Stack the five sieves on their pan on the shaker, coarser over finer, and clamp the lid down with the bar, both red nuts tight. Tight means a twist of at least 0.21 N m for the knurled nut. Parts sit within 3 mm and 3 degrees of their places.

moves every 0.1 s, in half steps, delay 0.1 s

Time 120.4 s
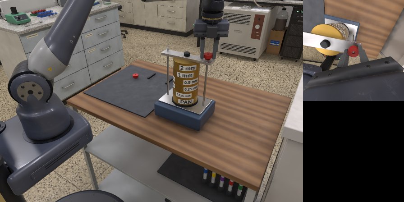C533 R551585445500600500594500467031e470513420

R498500500499606502510
R498498500500566500508
R498498499
R498498499
R498500499500492500500
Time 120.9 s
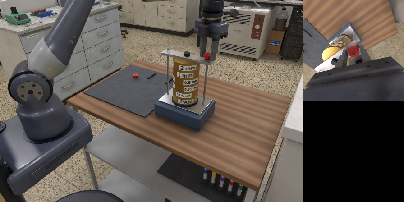C533 R551585445500600500557500418039e470513420

R500500498500452500500
R500498498500408500500
R498498499500390500500
R498498500502386500500
R500498500502384500500
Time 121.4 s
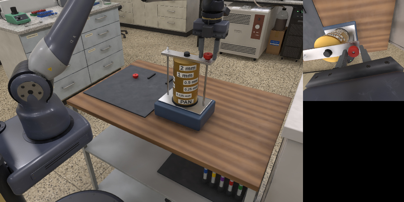C533 R551585445500600500596500473039e471513421

R500498498502384500500
R498500499500386500500
R498498499500386500500
R500498500502386500500
R500498500502386500500
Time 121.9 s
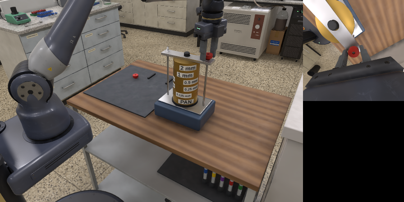C533 R551585445500600500568500573039e471513420

R498500500500386500500
R498498500500386500500
R498498499502388500500
R498498499502388500500
R498498499500388500500
